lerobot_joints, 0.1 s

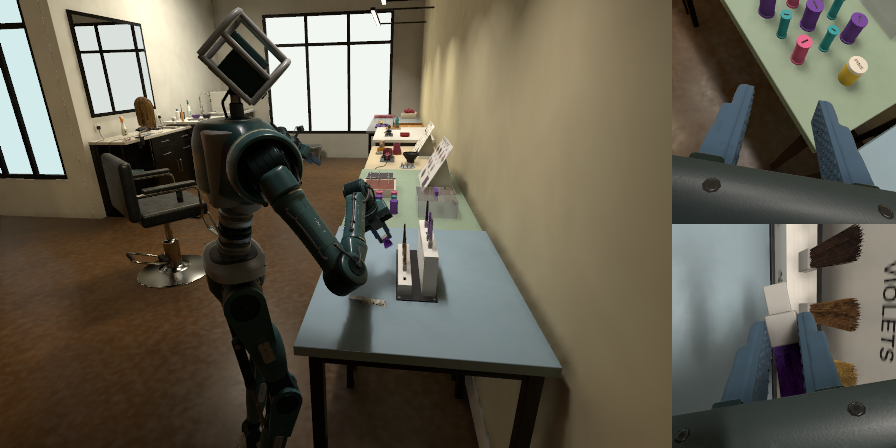R joints 25 35 -42 130 25 -92 -21, 429 -135 134, 54 13 -83, 83 -27 49, 21. L joints -13 49 33 134 37 -83 -150, 413 462 268, 74 27 -62, 34 -94 0, 44. Torso joints 499. Base. Camera -149 -1133 619, 36 86 -36, 92 -39 -2
{"right_j1.pos": 25.5, "right_j2.pos": 35.5, "right_j3.pos": -42.2, "right_j4.pos": 129.7, "right_j5.pos": 24.6, "right_j6.pos": -92.2, "right_j7.pos": -20.7, "right_grip.pos": 19, "left_j1.pos": -12.8, "left_j2.pos": 49.2, "left_j3.pos": 33.4, "left_j4.pos": 134.1, "left_j5.pos": 37.4, "left_j6.pos": -83.5, "left_j7.pos": -149.5, "left_grip.pos": 40, "t1.pos": 499.1, "forward.pos": 0.0, "left.pos": 0.0, "turn_left.pos": 0.0}

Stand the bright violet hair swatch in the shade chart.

{"right_j1.pos": 32.8, "right_j2.pos": 36.3, "right_j3.pos": -48.9, "right_j4.pos": 129.5, "right_j5.pos": 20.5, "right_j6.pos": -94.3, "right_j7.pos": -31.2, "right_grip.pos": 9, "left_j1.pos": -12.8, "left_j2.pos": 49.2, "left_j3.pos": 33.4, "left_j4.pos": 134.1, "left_j5.pos": 37.4, "left_j6.pos": -83.5, "left_j7.pos": -149.5, "left_grip.pos": 40, "t1.pos": 499.1, "forward.pos": -0.1, "left.pos": 0.0, "turn_left.pos": 0.0}
